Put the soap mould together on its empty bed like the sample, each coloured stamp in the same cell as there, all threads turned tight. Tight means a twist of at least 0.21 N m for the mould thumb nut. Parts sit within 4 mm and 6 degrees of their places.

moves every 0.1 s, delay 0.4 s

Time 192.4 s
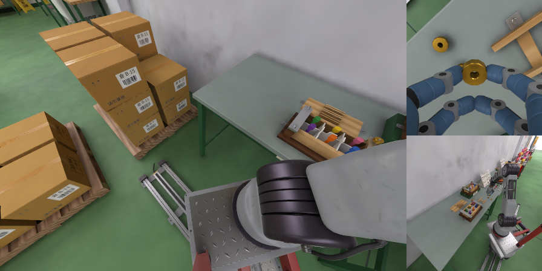C557 R680604253510599502470501595020t518483646i518519646m482506642r482495642e600482256

R458495543500465501500
R458497542500466501500
R459499541500466501500
R464503537500470501500
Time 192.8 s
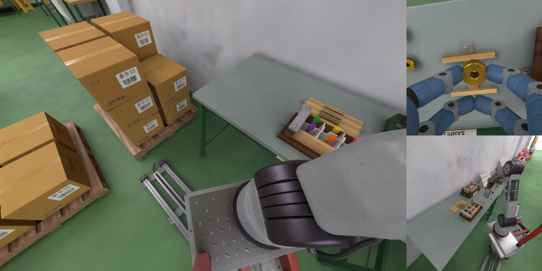C557 R661600271507600506426501567020t518483646i518519646m482506642r482495642e586474262

R471505530501476500500
R481507520501484500500
R489508511500491501500
R496506505500496501500
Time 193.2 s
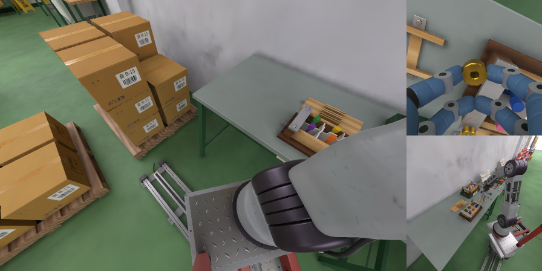C557 R645599287504600508404501528020t518483646i518519646m482506642r482495642e578471266

R499502501
hold
R500500500
hold
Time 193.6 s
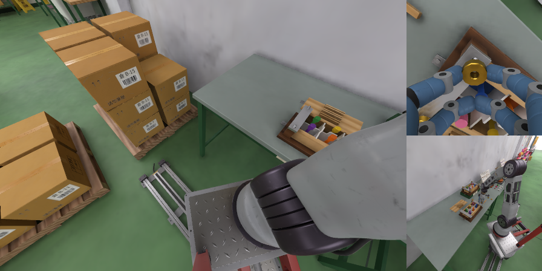C557 R638603295501600509400501507020t518483646i518519646m482506642r482495642e575471269

R501502500
R501504500501501501500
R501505500
R500505500
R500505500
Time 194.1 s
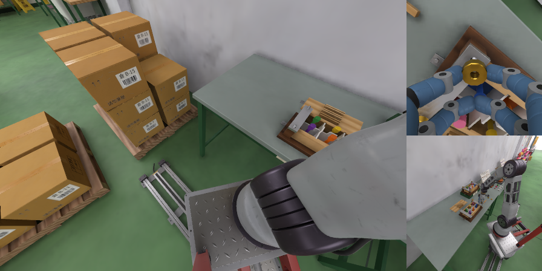C557 R638603295501600509400500507020t518483646i518519646m482506642r482495642e575471269

R500506500
R500507500
R500507500
R500505500
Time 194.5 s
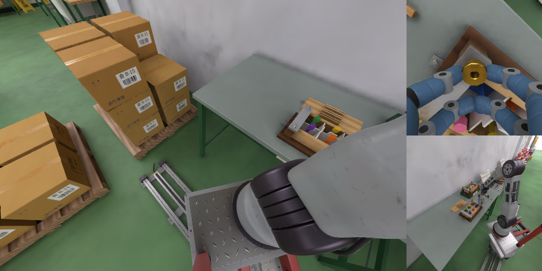C557 R638605295500599510400499508020t518483646i518519646m482506642r482495642e577472270

R500502500500502500500
R502500500500512500500
R504501499500524500500
R505501498500536500500
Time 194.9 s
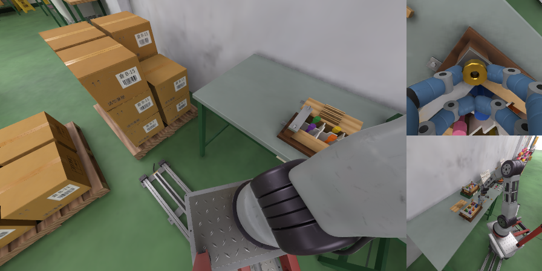C557 R638608295500599510400499508020t518483646i518519646m482506642r482495642e580472270

R506500496500546500500
R506500495500550500500
R505501494500550500500
R504501494500550500500
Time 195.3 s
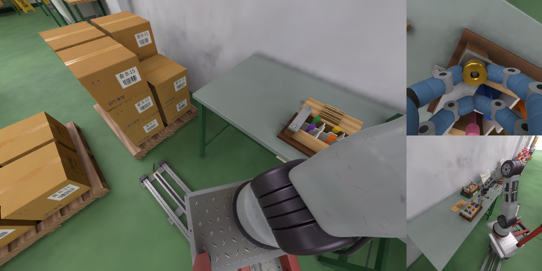C557 R639608294503600509408499540020t518483646i518519646m482506642r482495642e580472271

R502500493499551500500
R501500493499551500500
R500501492500551500500
R498501492500552500500
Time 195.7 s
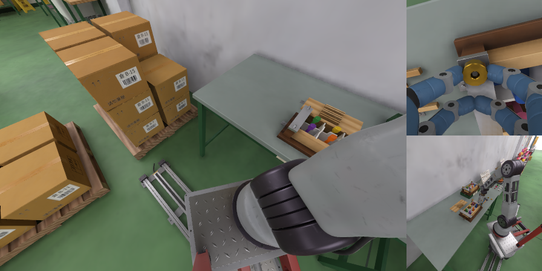C557 R642608292509600504461500592020t518483646i518519646m482506642r482495642e579472271

R497500493500553500500
R495500494500554500500
R494501495500556500500
R493501496500557500500
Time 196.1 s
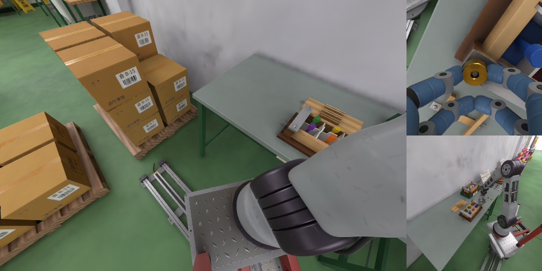C557 R641608288508600496535501594020t518483646i518519646m482506642r482495642e579472271

R492500498499557500500
R492500499499558500500
R492501501500558500500
R492501503500558500500
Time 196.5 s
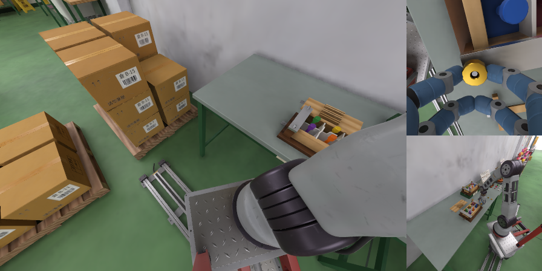C557 R639608286504600491588501547020t518483646i518519646m482506642r482495642e580473272

R493500505500557500500
R495501506500557500500
R496501507500558500500
R497500508500558500500
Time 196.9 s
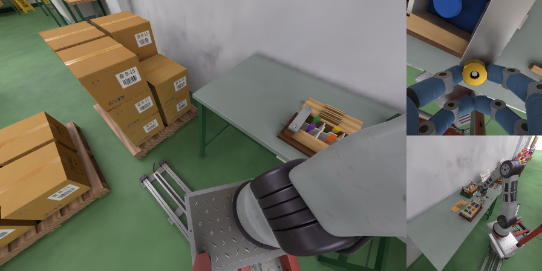C557 R635608286494599491588501453020t518483646i518519646m482506642r482495642e581473272

R499501508500557500500
R501501508500557500500
R503500508500558500500
R504500507500558500500
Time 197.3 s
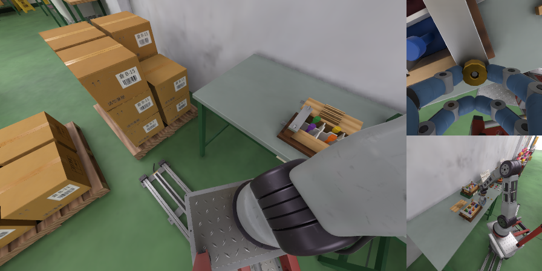C557 R633608289490599496532500405020t518483646i518519646m482506642r482495642e582473272

R506501506500557500500
R507501505500556500500
R505500503500540500500
R502500501501517500500
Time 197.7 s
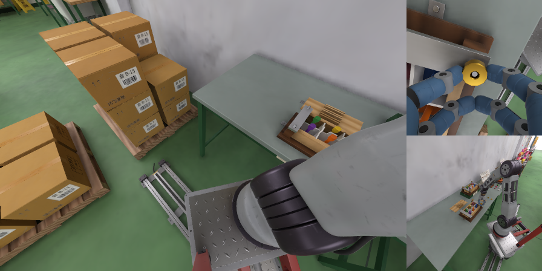C557 R634608293491599505449499414020t518483646i518519646m482506642r482495642e582473271

hold
R500501500500500499500
hold
R500500500500500500500
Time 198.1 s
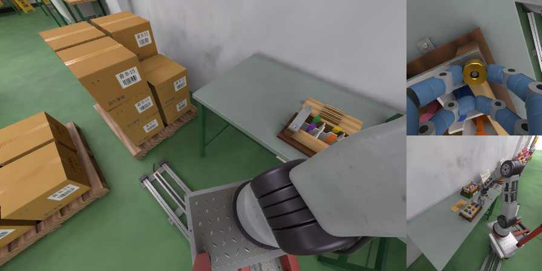C557 R636608294496599510406499466020t518483646i518519646m482506642r482495642e581473271

hold
Rt500514494i500476490m500490495r500510495
Rt500507498i500489496m500495498r500504498
R500501500500499500500t500499500i500500501m500500501r500500501
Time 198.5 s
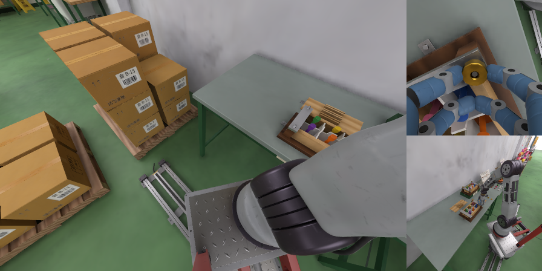C557 R636608294496599509406500466020t518483646i518519646m482506642r482495642e581473271

Ri500501500m500501500r500499500
R500500500501498500500
R499500499501493500500t500499499i500500499m500501499r500499499
R498500499501487501500t500498500i500501500m500502500r500498500
R496499497500472501500t500494500i500505500m500507501r500493501
R495499495500455501500t500493501i500507500m500513503r500487503
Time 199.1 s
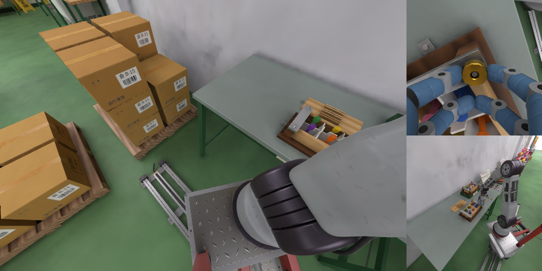C557 R636608294496599509406499465023t518481646i518521647m482507643r482493643e581473271

R496500494501445500500i500505500m500514503r500486503
R497500494501443500500t500498500i500501500m500511503r500489503
R497500493500443500500m500507502r500493502
R499500493500443500500t500501500r500496501
